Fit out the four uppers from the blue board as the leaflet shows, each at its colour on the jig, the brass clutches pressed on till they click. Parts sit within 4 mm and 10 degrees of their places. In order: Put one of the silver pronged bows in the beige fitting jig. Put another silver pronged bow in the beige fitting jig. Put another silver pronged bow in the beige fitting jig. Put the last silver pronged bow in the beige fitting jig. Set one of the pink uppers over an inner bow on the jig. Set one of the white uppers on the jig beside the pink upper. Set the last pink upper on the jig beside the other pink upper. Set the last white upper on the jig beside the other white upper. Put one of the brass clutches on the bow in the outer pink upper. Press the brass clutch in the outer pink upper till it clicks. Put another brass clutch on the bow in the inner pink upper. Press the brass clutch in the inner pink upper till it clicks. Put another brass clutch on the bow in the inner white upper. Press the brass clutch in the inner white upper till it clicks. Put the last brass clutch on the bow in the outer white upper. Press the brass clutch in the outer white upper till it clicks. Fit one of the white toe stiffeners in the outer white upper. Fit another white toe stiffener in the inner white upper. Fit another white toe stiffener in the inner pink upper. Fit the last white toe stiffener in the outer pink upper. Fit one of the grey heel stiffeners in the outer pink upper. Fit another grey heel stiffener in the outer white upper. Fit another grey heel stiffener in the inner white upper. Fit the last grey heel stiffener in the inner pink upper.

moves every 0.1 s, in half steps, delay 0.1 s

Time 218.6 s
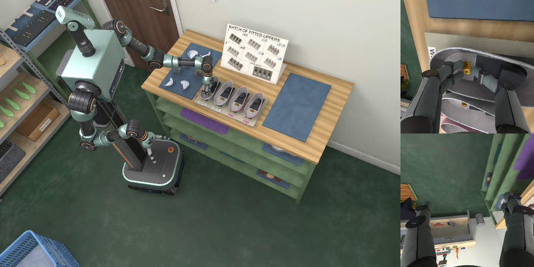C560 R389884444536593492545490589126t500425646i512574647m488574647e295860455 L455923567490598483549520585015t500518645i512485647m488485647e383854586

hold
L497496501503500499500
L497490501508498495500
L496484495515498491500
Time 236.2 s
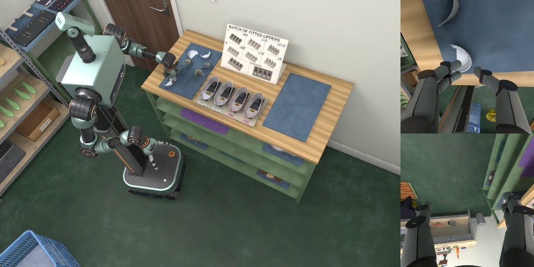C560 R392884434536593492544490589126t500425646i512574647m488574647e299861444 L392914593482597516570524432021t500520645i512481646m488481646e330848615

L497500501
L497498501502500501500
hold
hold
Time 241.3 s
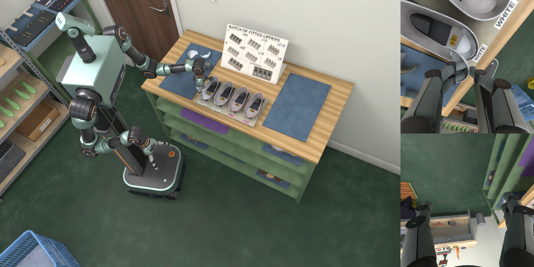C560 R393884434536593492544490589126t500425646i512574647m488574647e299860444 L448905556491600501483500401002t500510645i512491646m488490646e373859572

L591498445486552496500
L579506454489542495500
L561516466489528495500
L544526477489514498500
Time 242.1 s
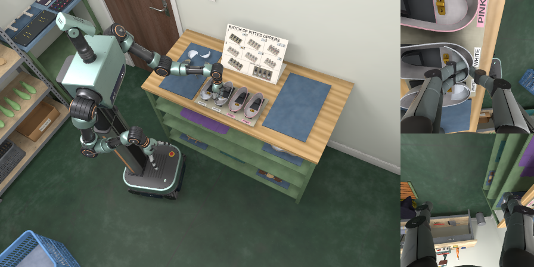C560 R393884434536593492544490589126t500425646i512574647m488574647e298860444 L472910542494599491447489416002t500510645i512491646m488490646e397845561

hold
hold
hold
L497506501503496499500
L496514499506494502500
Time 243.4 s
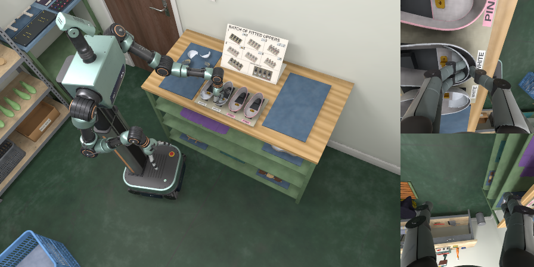C560 R393884434536593492544490589126t500425646i512574647m488574647e298860444 L472918542493600493451491413005t500511645i512489647m488488646e399843560

Lt500504500i500496500m500496500
Lt500505500i500496500m500496500
Lm500499500
hold
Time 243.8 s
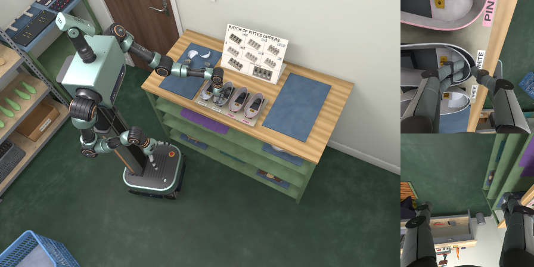C560 R393884434536593492544490589126t500425646i512574647m488574647e298860444 L472918542493600493451491413013t500515645i512485647m488484646e399843560

hold
Lt500504500i500495500m500496500
L497496498t500507500i500493500m500493500
L495494497
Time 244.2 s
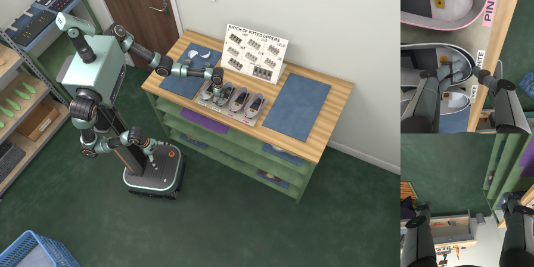C560 R393884434536593492544490589126t500425646i512574647m488574647e298860444 L472918542493600493451491413018t500518645i512483647m488483646e399843560

L494492494
L493494496
L495504497498502499500
L496514499
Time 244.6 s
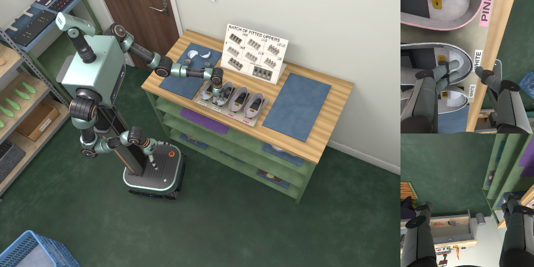C560 R393884434536593492544490589126t500425646i512574647m488574647e298860444 L471917541493600493451491413028t500524645i512478647m488478646e398844559

L497522501496504499500
L499524502494504498500
L497518501
L493508496497502498500
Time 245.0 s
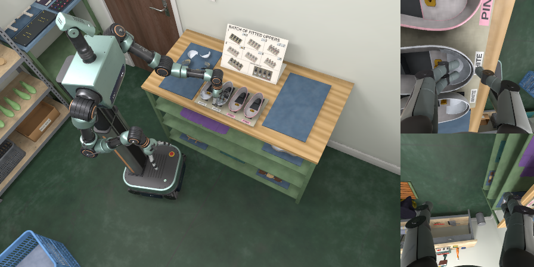C560 R393884434536593492544490589126t500425646i512574647m488574647e298860444 L471922541494599490449488415029t500524645i512478647m488478646e399844560

L493502493
L494500494
L495498497
hold
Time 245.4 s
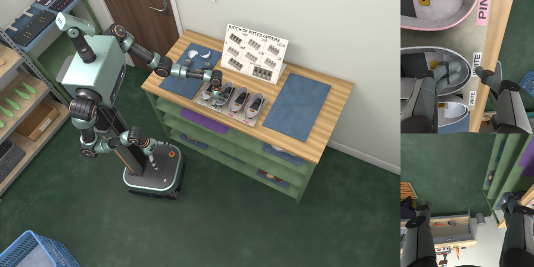C560 R392884434536593492544490589126t500425646i512574647m488574647e298860444 L470923539494599489448488416029t500524645i512478647m488478646e398844560

hold
hold
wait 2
L499486502t500498500i500503500m500502500
L499472504i500502499m500501500
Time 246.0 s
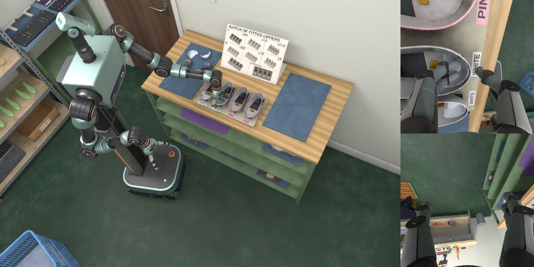C560 R393884434536593492544490589126t500425646i512574647m488574647e298860444 L470922539494599489448488416029t500524645i512478647m488478646e398845560

L498452511500502500500t500494498i500506498m500504499
L493440522500506500500t500499500i500501500m500501500
L481444550498518496500t500495498i500504499m500504499
L471456579497530493500t500500501i500499501m500501501
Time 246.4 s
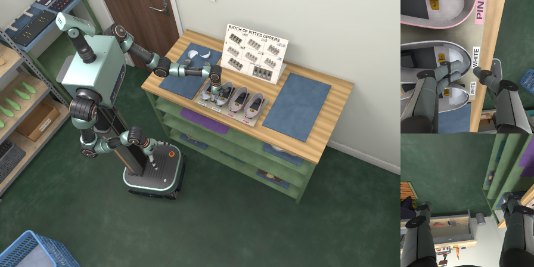C560 R393884434536593492544490589126t500425646i512574647m488574647e298860444 L470912542495599489445488417022t500520645i512481646m488480646e395847562

L460474603497540491500t500498500i500502500m500502500
L455488612498546489500t500502501i500499501m500500501
L452498617498546489500
L451498621498548489500
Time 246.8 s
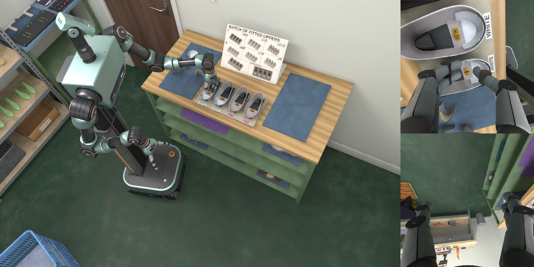C560 R392884434536593492544490589126t500425646i512574647m488574647e298860444 L462908564499599488422492437020t500519645i512482646m488481646e385853578

L452498617498548489500
L452498617499548487500
L452498617499548487500
L452498617501548488500
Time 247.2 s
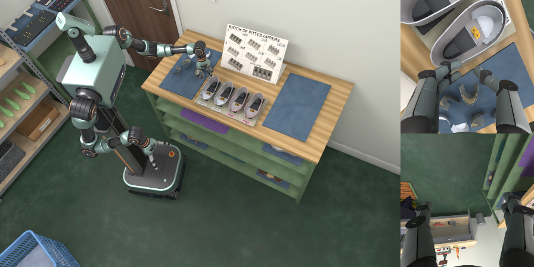C560 R393884434536593492544490589126t500425646i512574647m488574647e298860444 L452908589503599487405499468021t500520645i512482647m488481647e372852603

L452500617502546487500
L451500618502548487500
L452498617502548487500
L451496618502548487500
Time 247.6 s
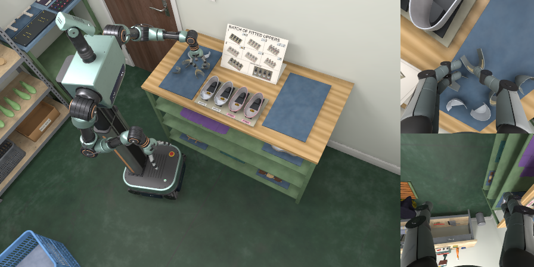C560 R393884434536593492544490589126t500425646i512574647m488574647e299860444 L442908614508599486400508502021t500520645i512482647m488481647e361838627

L451496618503548485500
L452498617504548486500
L453498615504548486500
L452498612504546486500
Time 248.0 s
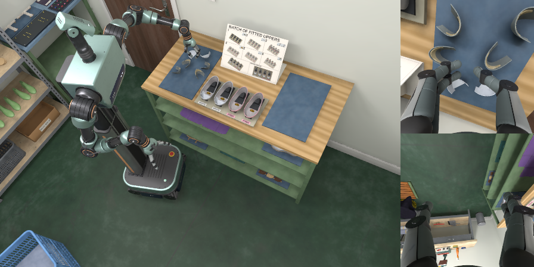C560 R392884434536593492544490589126t500425646i512574647m488574647e299860444 L432908639512598485408517536021t500520645i512482647m488481647e356815642

L458502604504542486500
L463508588505538489500
L471514565504530491500
L477520549504522493500
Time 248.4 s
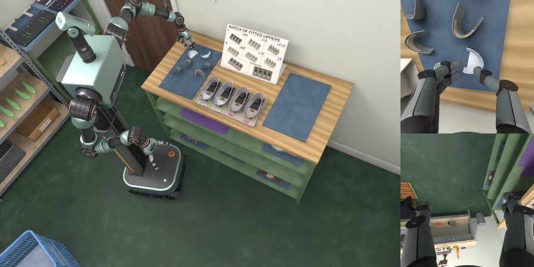C560 R393884434536593492544490589126t500425646i512574647m488574647e299860444 L425909660516597483424523561021t500520645i512482647m488481647e356804646

L484522528502512497500
L492518509
L497510501500502500500
hold
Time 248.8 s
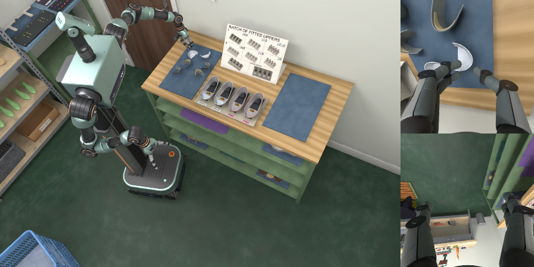C560 R392884434536593492544490589126t500425646i512574647m488574647e299860444 L422914665517597483430525567021t500520645i512482647m488481647e354812644

L499498497
hold
hold
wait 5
L494504498
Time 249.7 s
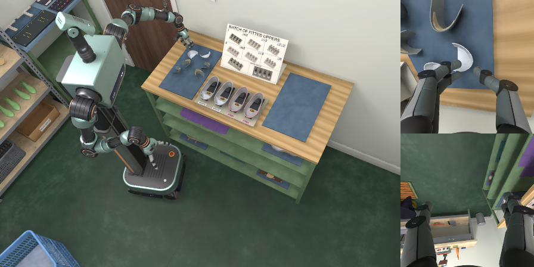C560 R393884434536593492544490589126t500425646i512574647m488574647e299860444 L422914665517597483430524567021t500520645i512482647m488481647e354813643

L491514499503500499500
L493528500
L496538499
L499538494
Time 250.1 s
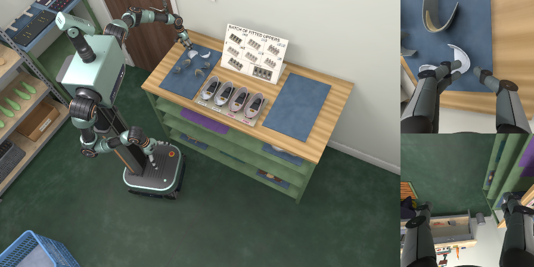C560 R392884434536593492544490589126t500425646i512574647m488574647e299860444 L421919665518597484430524568021t500520645i512482647m488481647e353817642

L503530492
L503520495
L501514496
hold
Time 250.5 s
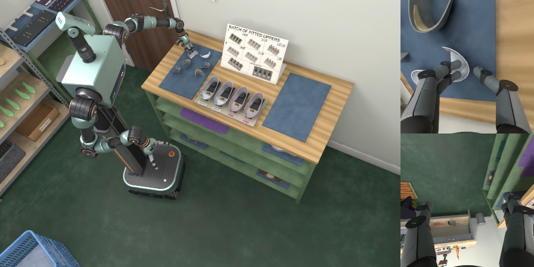C560 R393884434536593492544490589126t500425646i512574647m488574647e299860444 L422925665518597484430524568021t500520645i512482647m488481647e355825637

hold
L498498499
Lt500496500i500505500m500505500
hold
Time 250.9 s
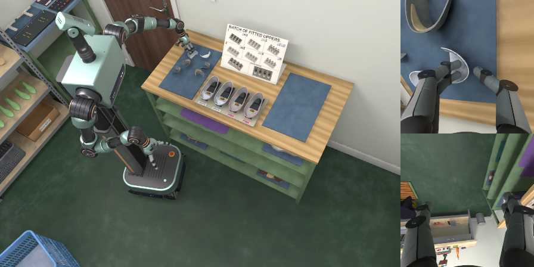C560 R392884434536593492544490589126t500425646i512574647m488574647e299860444 L422926664518597484430524568021t500520645i512482647m488481647e356826636

Lt500496500i500505500m500505500
Lt500496501i500505500m500505500
Lt500496501i500505500m500505500
Lt500495500i500505500m500505500
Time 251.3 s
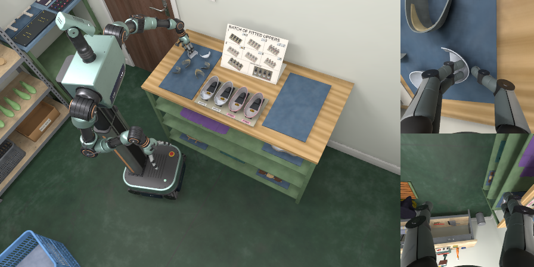C560 R393884434536593492544490589126t500425646i512574647m488574647e299860444 L422926664517597484430524568010t500515646i512487647m488487647e356827636

Lt500494500i500506500m500506500
Lt500499500i500506500m500506500
Lt500496498i500503498m500503498
Lt500491495i500506496m500506496
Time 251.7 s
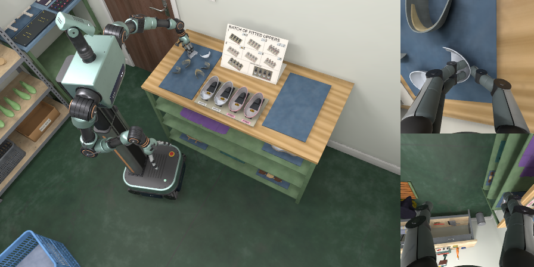C560 R392884434536593492544490589126t500425646i512574647m488574647e299860444 L422926664518597484430524568004t500513647i512491648m488491648e356826636

Lt500485493i500508495m500508495
Li500509496m500509496
hold
hold
L498486499
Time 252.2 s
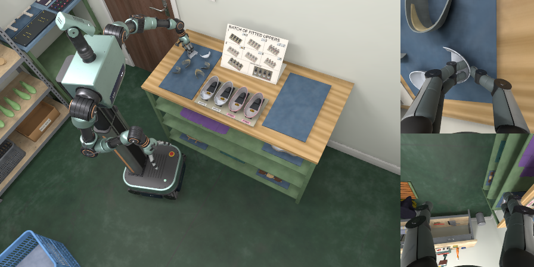C560 R393884434536593492544490589126t500425646i512574647m488574647e299861444 L422926664518597484430524568002t500511645i512492646m488491646e356827636

L499476497
L501470491499492502500
L503468478497480505500
L508460459494466508500
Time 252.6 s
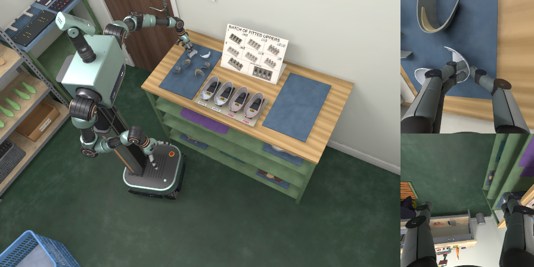C560 R393884434536593492544490589126t500425646i512574647m488574647e299860444 L422922663517597484427524564002t500510645i512491646m488491646e354823639

L513458441493454510500
L518460418493450510500
L523464400492450512500
L525470387494452513500
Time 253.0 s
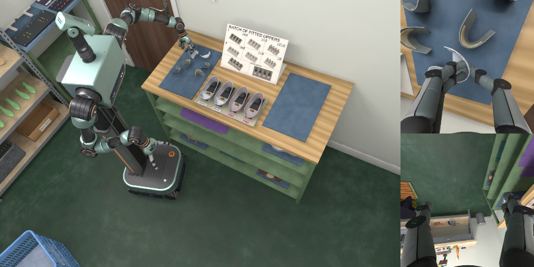C560 R392884434536593492544490589126t500425646i512574647m488574647e299860444 L426914649515598485409520537002t500510645i512491646m488491646e353812644

L522476383496456514500
L520478379497460512500
L517480377497460512500
L515482376498458513500
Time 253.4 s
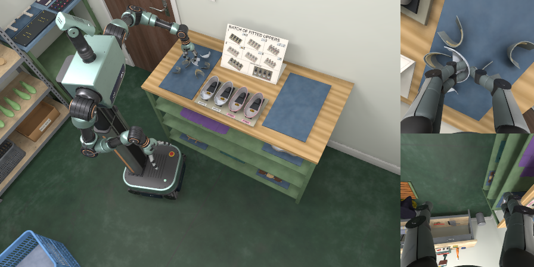C560 R393884434536593492544490589126t500425646i512574647m488574647e299861444 L430909625510599487401511507002t500510645i512491646m488491646e354815643

L517482377498458513500
L518484375498458513500
L516486378500458514500
L515488376501458513500
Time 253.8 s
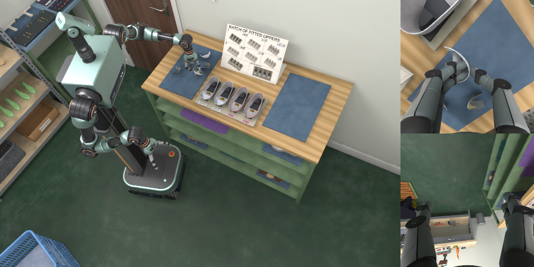C560 R392884434536593492544490589126t500425646i512574647m488574647e299861444 L434906599504599488403501477002t500510645i512491646m488491646e355836629

L514490377503458514500
L514492377503458514500
L515492383503458514500t500489495i500510496m500510496
L514494392504462512500
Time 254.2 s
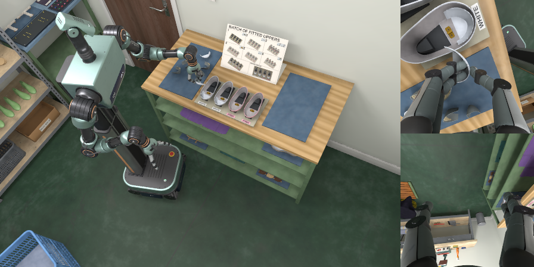C560 R393884434536593492544490589126t500425646i512574647m488574647e299861444 L438905574498599490415493448002t500510645i512491646m488491646e361855602

L514494403503466509500
L509496425503474507500
L505496441503480507500
L503496459501484506500
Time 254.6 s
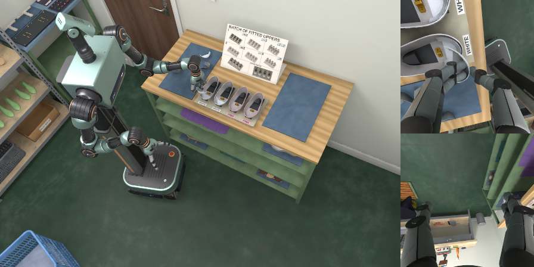C560 R393884434536593492544490589126t500425646i512574647m488574647e299860444 L441904555493599491429489430002t500511645i512491646m488491647e368861578

L502498475501490503500
hold
L499500497
hold
